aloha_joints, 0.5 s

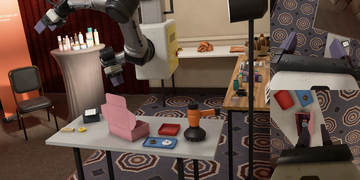R joints 67 10 -77 130 90 -98 136, 233 40 389, -29 10 -95, 30 95 0, 32. L joints 21 128 7 125 -79 48 45, 415 379 753, 82 1 -57, 1 -100 0, 94. Torso joints 529. Base. Camera -386 1591 830, 31 -91 -28, -95 -29 -11
[0.369, 2.233, 0.128, 2.182, -1.371, 0.831, 0.784, 1.00, 1.164, 0.169, -1.351, 2.267, 1.572, -1.709, 2.375, 0.34, 0.529, 0.000, 0.000, 0.000]

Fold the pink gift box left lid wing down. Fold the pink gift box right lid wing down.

[0.373, 2.231, 0.126, 2.184, -1.373, 0.831, 0.783, 1.00, 1.164, 0.168, -1.352, 2.267, 1.572, -1.709, 2.376, 0.34, 0.529, 0.006, 0.076, -0.324]
